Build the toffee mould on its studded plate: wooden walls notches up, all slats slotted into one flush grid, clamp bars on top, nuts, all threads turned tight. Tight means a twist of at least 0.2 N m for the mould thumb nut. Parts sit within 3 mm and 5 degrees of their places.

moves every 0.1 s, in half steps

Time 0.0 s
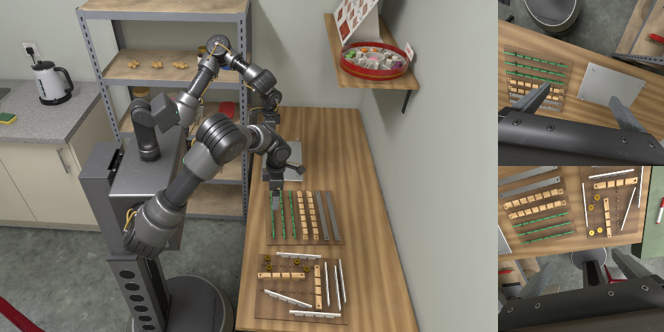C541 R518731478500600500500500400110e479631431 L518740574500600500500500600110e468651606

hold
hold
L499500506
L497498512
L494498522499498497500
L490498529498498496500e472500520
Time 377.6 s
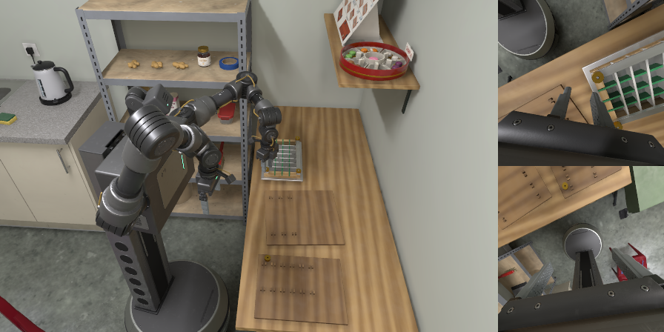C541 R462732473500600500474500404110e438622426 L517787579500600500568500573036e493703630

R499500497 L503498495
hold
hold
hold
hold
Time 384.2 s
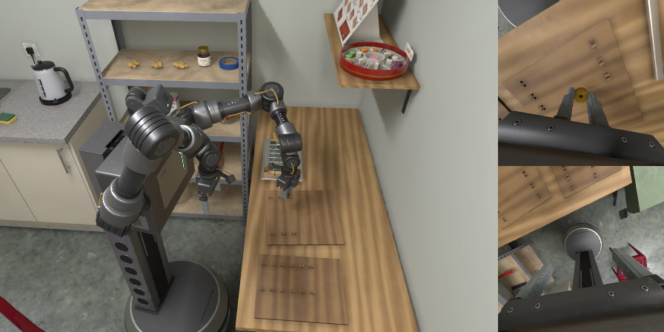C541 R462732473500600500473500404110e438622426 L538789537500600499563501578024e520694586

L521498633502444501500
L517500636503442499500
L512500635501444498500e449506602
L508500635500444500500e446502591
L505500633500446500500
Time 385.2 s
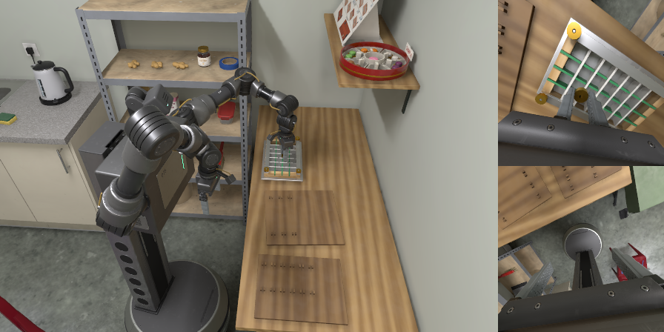C541 R462732473500600500473500404110e438622426 L539789606500600499474501597024e491700632

L480500635503460499500e439508548
L478498631503464499500e443508541
L473500631501470498500
L470498629500478500500
L466502619502486501500
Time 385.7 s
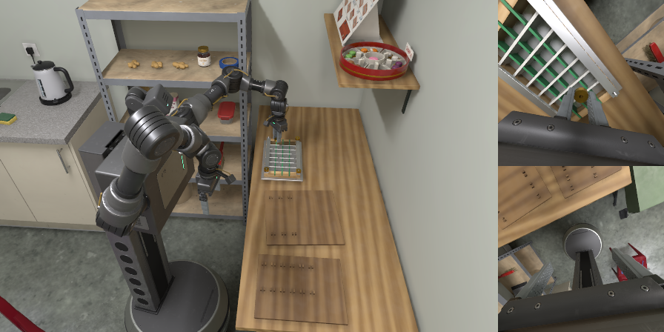C541 R462732473500600500473500404110e438622426 L532789640500600499449501586024e476703643

L470506605
L474510582
L481516559
L488518535
L495516516
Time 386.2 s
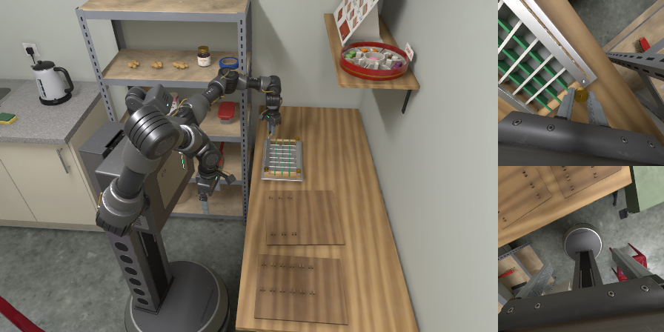C541 R462732473500600500473500404110e438622426 L527792656500600500448500585024e470705646

L497510505
hold
L500500500
hold
L501500498
L498500496
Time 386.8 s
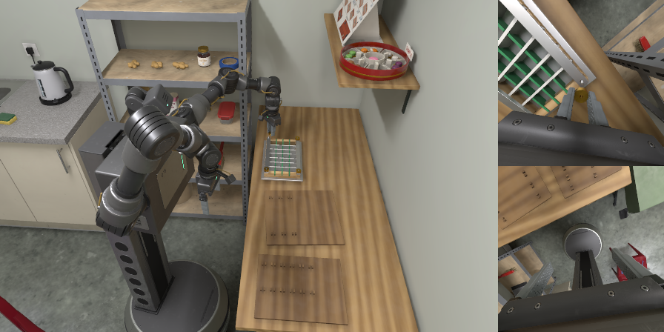C541 R462732473500600500473500404110e438622426 L526794657500600500448500585024e470706646

L494500494
L490500494
L490502494
L490502494
L490502494
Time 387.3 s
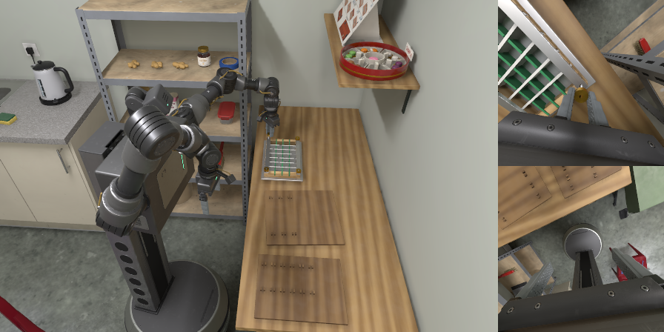C541 R462732473500600500473500404110e438622426 L524794656500600500448500585024e468706647

L491502495
L495502497
L498504499
L503504499
L503506499
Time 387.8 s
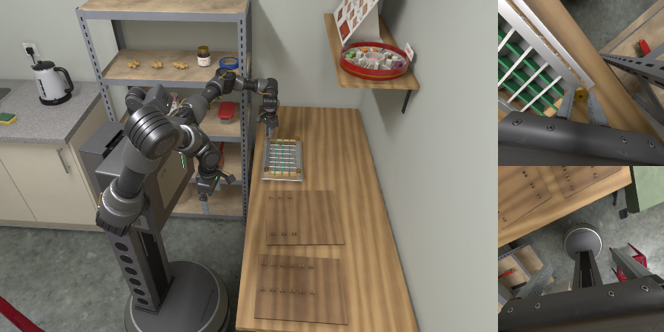C541 R462732473500600500473500404110e438622426 L523795655500600500448500585024e467707647

L500508500
L500512500
L500510500
L500508500
hold
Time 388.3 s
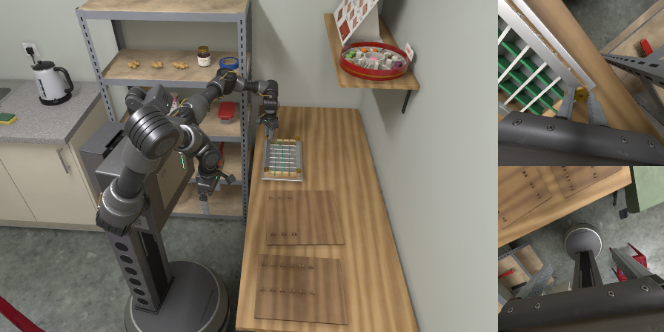C541 R462732473500600500473500404110e438622426 L524798655500600500448500585023e468707647

L500498500
hold
hold
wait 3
L498498499500516500500
L498498499500534500500
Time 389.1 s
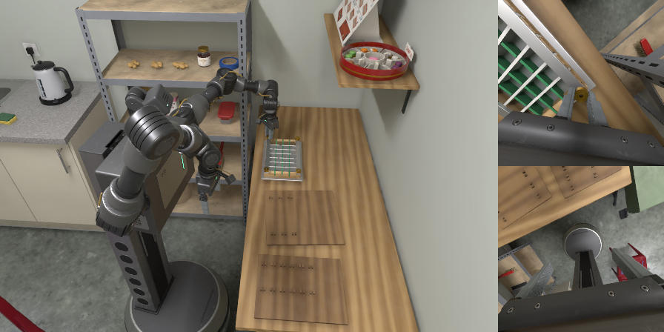C541 R462732473500600500473500404110e438622426 L524798655500600500451500587023e468707647

L498498499500560500500
L498500499500578500500
L498500499500596500500
L500500500500606500500
L499500502500610500500
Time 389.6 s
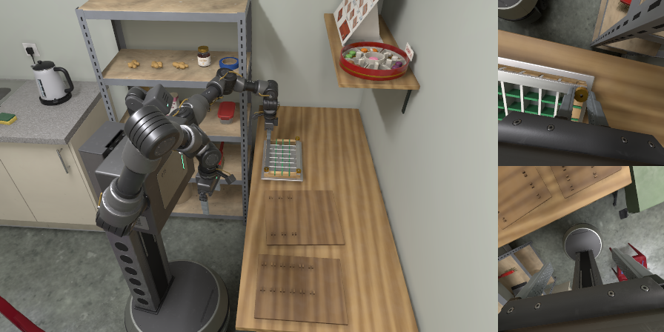C541 R462732473500600500473500404110e438622426 L524798655500600500520500598023e468707647

L499500502501610498500
L499500502501610498500
L501500503500606500500
L501500503500584500500
L501500503501556498500
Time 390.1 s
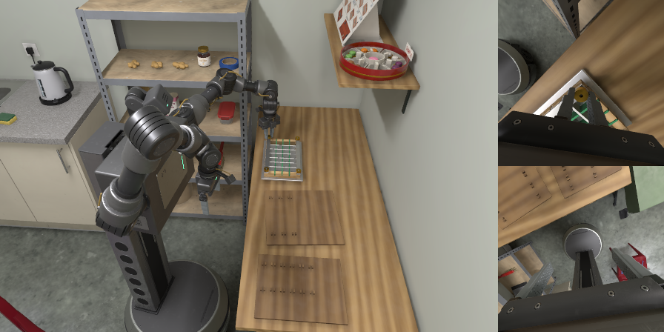C541 R462732473500600500473500404110e438622426 L523798655500600500590500544023e467707647

L501500503501540498500
L501500505501538498500
L502500504501536498500
L502500504501540498500
L502500504501566498500
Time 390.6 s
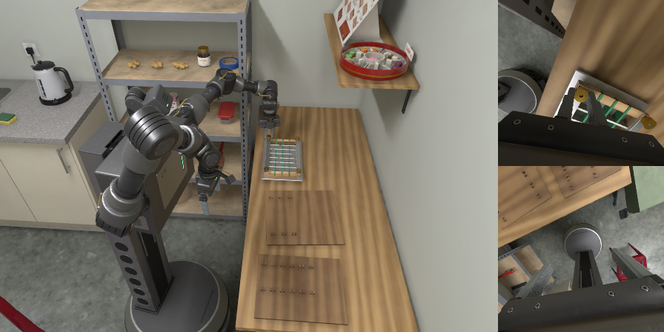C541 R462732473500600500473500404110e438622426 L523798655500600500599500510023e467708647

L502500504501592498500
L502500504501608498500
L502500504501610498500
L504500505501612498500
L504500505501612498500
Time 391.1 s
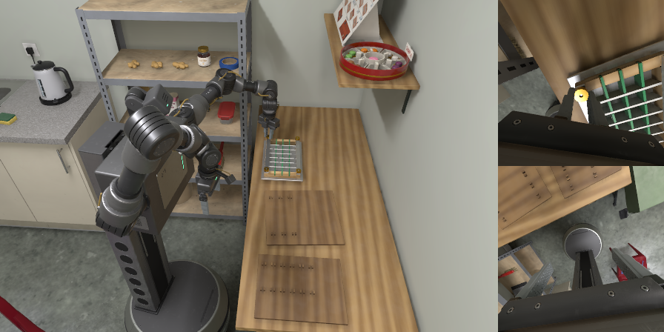C541 R462732473500600500473500404110e438622426 L523798655500600500570500429023e467708647

L505500503501612498500
L505500503501612498500
L505500503501612498500
L506500501501612498500e500494500
L506500501501612498500
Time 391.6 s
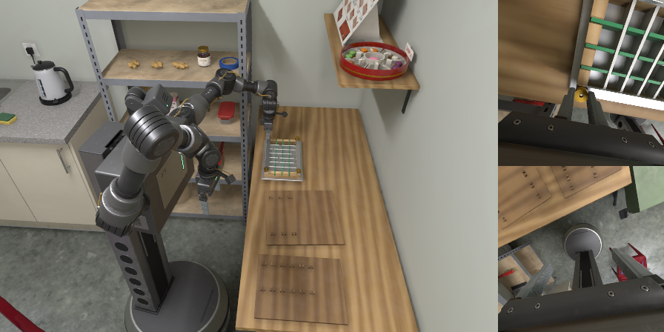C541 R462732473500600500473500404110e438622426 L523798655500600500479500402023e467708647

L504500500501612498500
L504500500500610500500
L504500500500610500500
L504500498499596497500
L504500498498578499500
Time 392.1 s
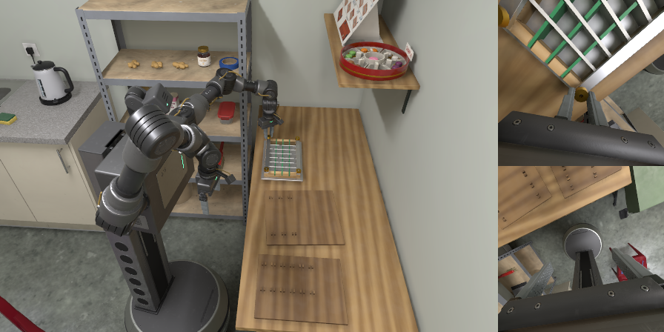C541 R462732473500600500473500404110e439622426 L523798655500600500409500459023e467707647

L504500498500546500500
hold
hold
hold
L504500498498478499510
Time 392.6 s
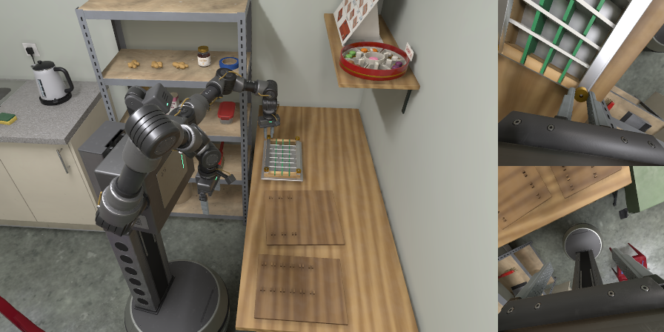C541 R462732473500600500473500404110e439622426 L523798655500600500402500479023e467707647

L502500497498452499500
L504500498500422500500
L504500498500398500500
L500500500500386500500
L498500499500384500500
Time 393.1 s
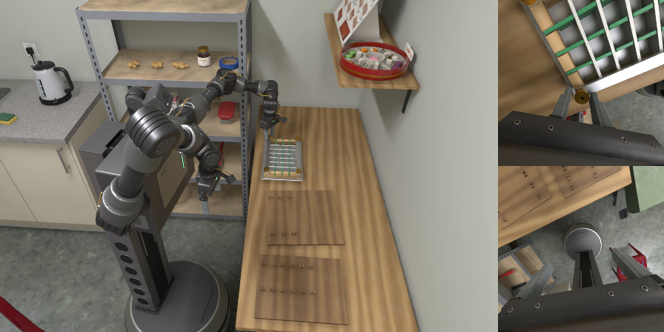C541 R463732473500600500473500404110e439622426 L524798655500600500439500421033e468708647

L498500499500384500500
L500500500500384500500
L500500500500386500500
L498498499500386500500
L498498499501386498500
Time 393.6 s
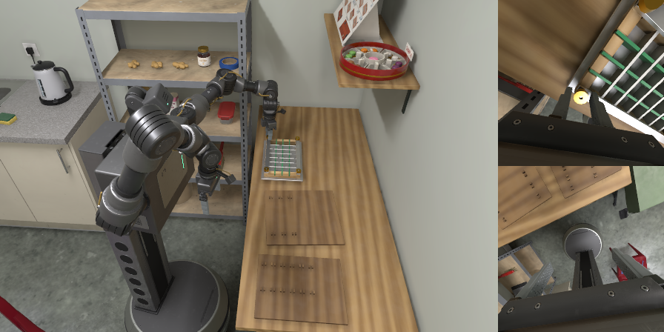C541 R462732473500600500473500404110e439622426 L523798655500600500525500403033e467708647

L498498499500384500500
L500500500500384500500
L501500498500384500500
L500500500500384500500
L500500500500384500500
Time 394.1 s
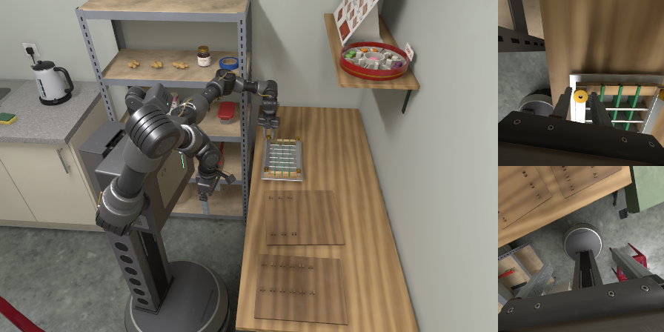C541 R462732473500600500473500404110e439622426 L523798655500600500598500480033e467708647

L500500500500384500500
L498498499500384500500
L498498499500386500500
L500498500500386500500
L500500500500386500500
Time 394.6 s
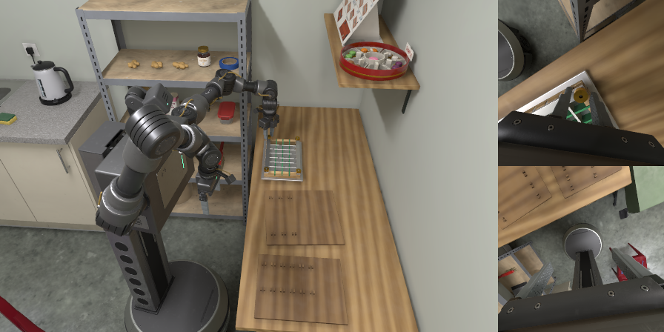C541 R462732473500600500473500404110e439622426 L523798655500600500568500573033e467708647

L498500499498384499500
L498500499498384499500
L498498499500384500500e500496500
L500498500500384500500
L501500498500384500500
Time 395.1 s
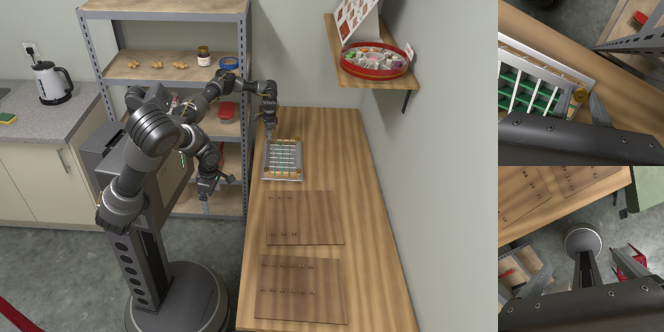C541 R462731473500600500473500404110e439621426 L523798655500600500473500596033e467708647

L498502499498386499500
L501500498498388499500
L498498499500400500500
L500498500500418500500
L498500499500452500500
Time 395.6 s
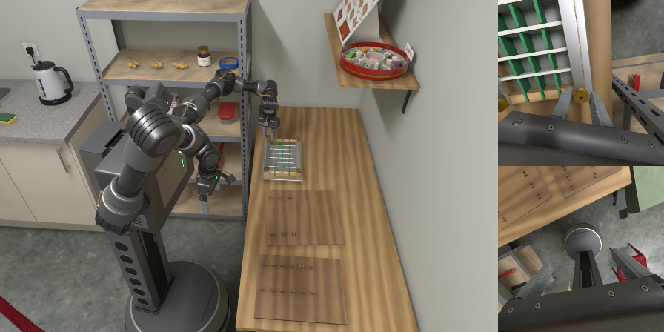C541 R462732473500600500473500404110e439621426 L523798655500600500408500539033e466708647

L500500500
L500498500500498500500
L500498500
L500500500500502500467
L500500500500516500500
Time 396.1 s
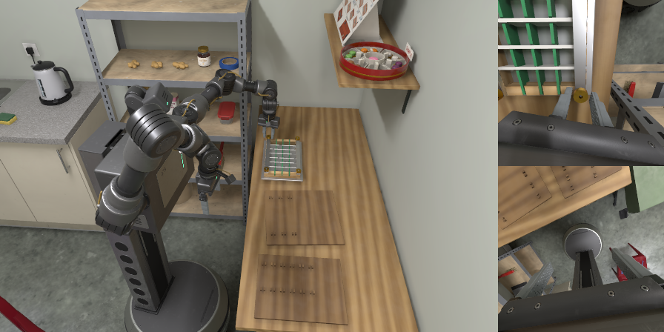C541 R462732473500600500473500404110e439621426 L523798655500600500406500533028e466708647

L500500500500536500500
L498498499500562500500
L498500499500584500500
L498500499500602500500
L498498499500612500500
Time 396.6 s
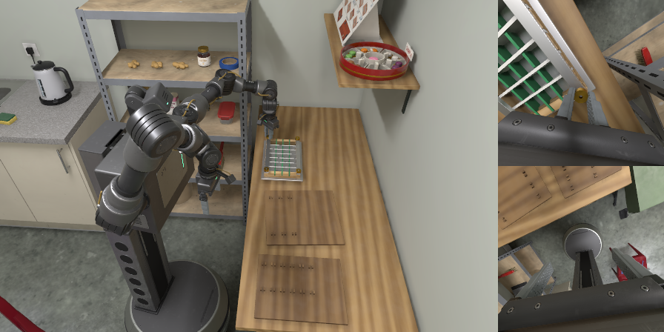C541 R462732473500600500473500404110e439621426 L523798655501600500447500585023e466708647

L498500499500618500500
L498500499500616500500
L498498499500618500500
L498498499500618500500
L498498499500618500500
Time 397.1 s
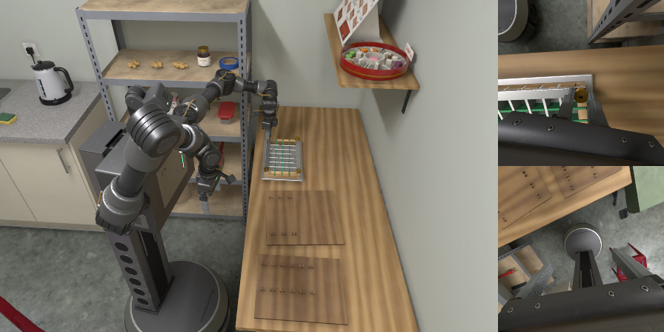C541 R463732473500600500473500404110e439621426 L523798655500600500546500589023e466709647

L498498499500618500500
L498500499500618500500
L498500499500618500500
L498498499500618500500
L498498499500618500500
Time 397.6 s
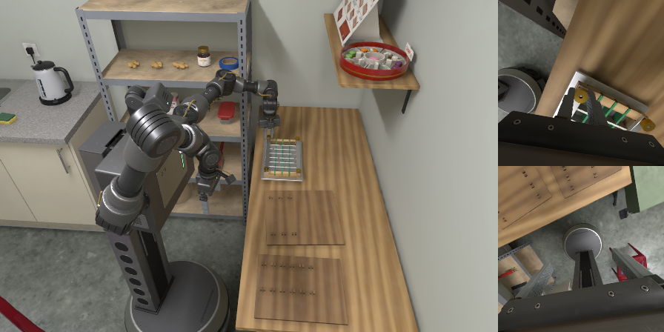C541 R462732473500600500473500404110e439621426 L523798655500600500599500516023e467709647

L498498499501618498500
L498498499501618498500
L498498499500618500500
L498498499500618500500
L498498499500618500500
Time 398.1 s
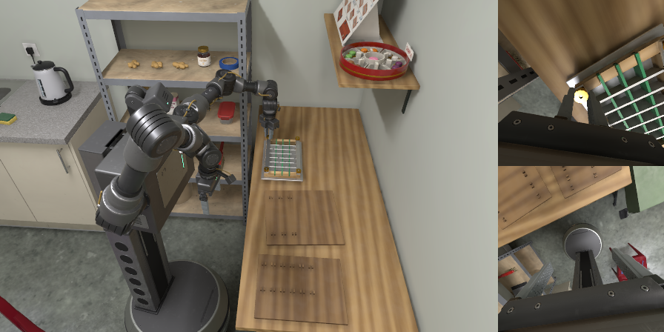C541 R463732473500600500473500404110e439621426 L523798655500600500556500417023e467709647

L498498499500618500500
L498498499500618500500
L498500499500618500500
L498498499500618500500
L498498499500618500500
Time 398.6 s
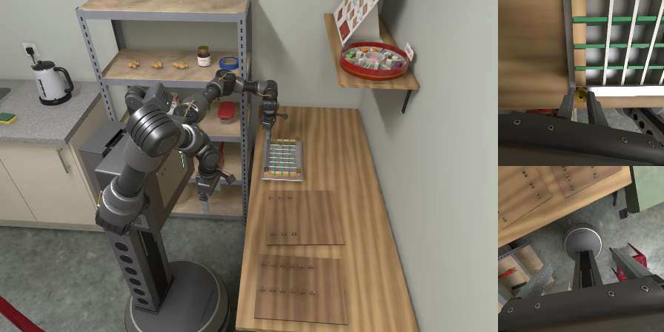C541 R462732473500600500473500404110e439621426 L523798655500600500458500409023e467709647

L498498499500620500500
L498498499500616500500
Re500500500 L498498499500602500500e503492499
L498498499500580500500
L498498499500552500500
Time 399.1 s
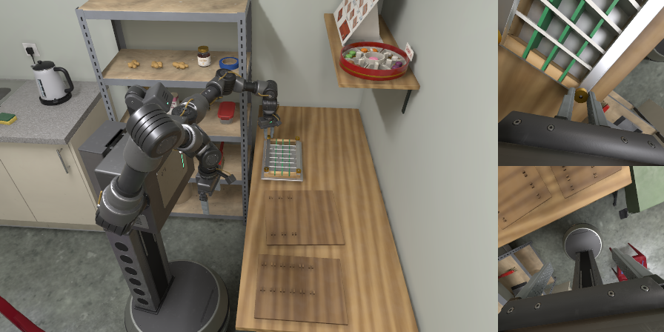C541 R462732473500600500473500404110e439621426 L523798655500600500404500474023e467708647

hold
hold
hold
L498498499500478500510
L498498499500452500500
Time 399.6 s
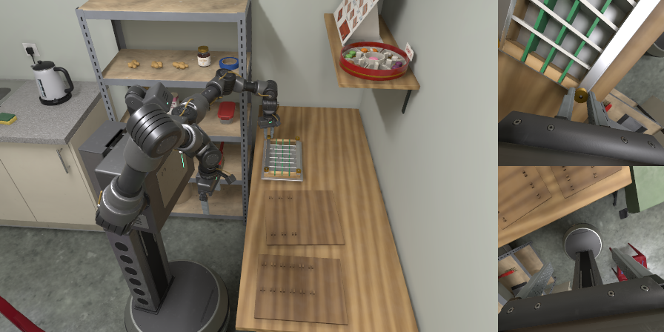C541 R463732473500600500473500404110e439621426 L523798655500600500405500469025e467708647

L498498499500420500500
L500498500500398500500
L500500500500386500500
L501500498500384500500
L501500498500384500500
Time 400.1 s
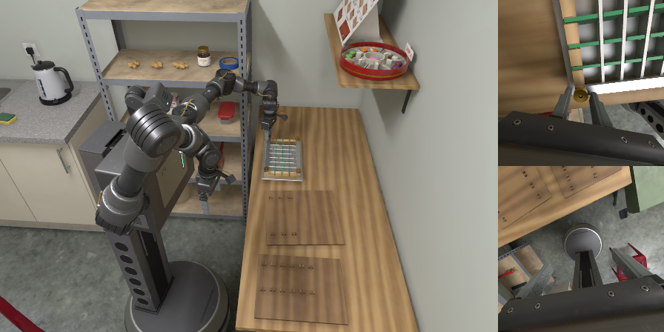C541 R462732473500600500473500404110e439621426 L523798655500600500466500406033e467708647

L500500500500384500500
L500500500500384500500
L500500500500384500500
L500500500500384500500
L500498500500384500500
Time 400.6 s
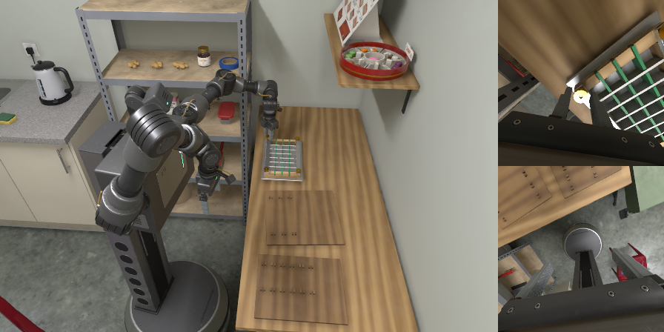C541 R462732473500600500473500404110e439621426 L523798655500600500562500422033e467709647

L498498499500384500500
L501498498500386500500
L500500500500386500500
L500500500500384500500
L498500499500384500500
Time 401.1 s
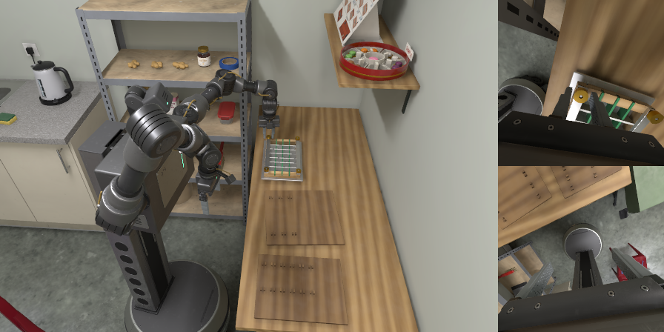C541 R462732473500600500473500404110e439621426 L523798655500600500599500512033e467709647

L500500500500386500500
L500498500500386500500
L500500500500386500500
L501500498500384500500
L498500499499384502500
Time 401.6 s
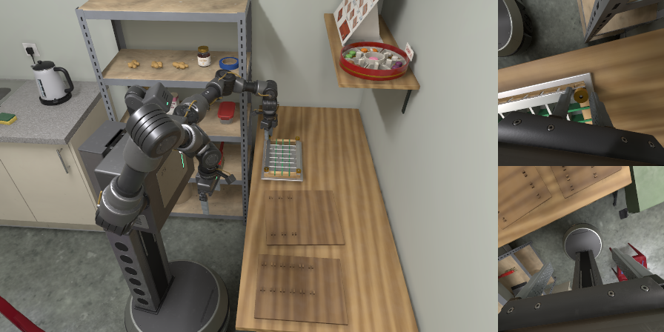C541 R462732473500600500473500404110e439621426 L523798655500600500543500590033e467709647

L498498499500384500500
L500498500500384500500
L500500500500384500500
L500500500500384500500
L501500498500384500500
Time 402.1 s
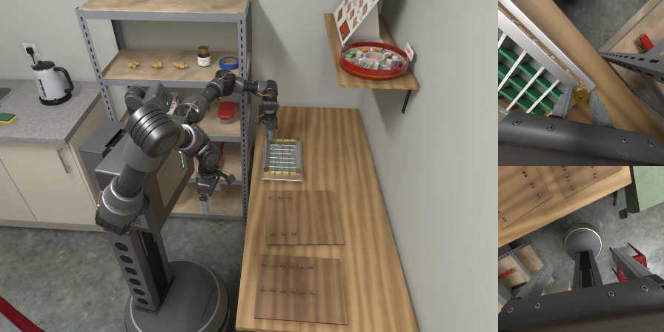C541 R462732473500600500473500404110e439621426 L523798655500600500445500584033e467709647

L501500498500386500500e502494501
L500500500500402500500
L500498500500420500500
L498500499500454500500
L500500500500482500500
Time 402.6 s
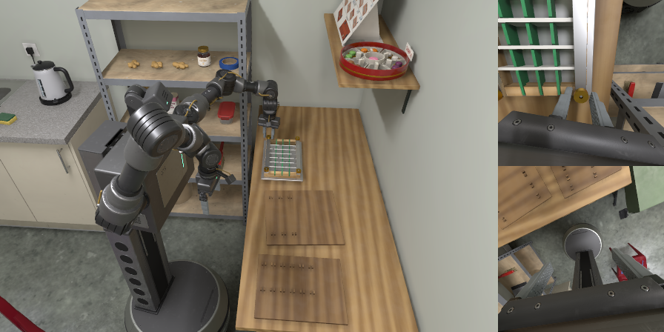C541 R462732473500600500473500404110e440621427 L523798655500600500405500531033e467709647

hold
hold
L498498499500516500467
L498498499500536500500
L500498500500564500500
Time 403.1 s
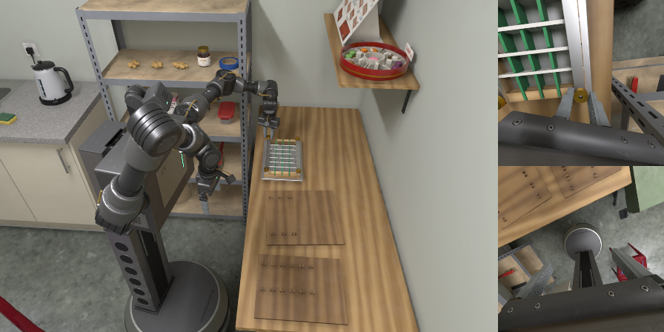C541 R462732473500600500473500404110e440621427 L523798655500600500411500546024e467709647

L500500500500584500500
L500500500501602498500
L500500500500612500500
L500500500500616500500
L500500500500618500500
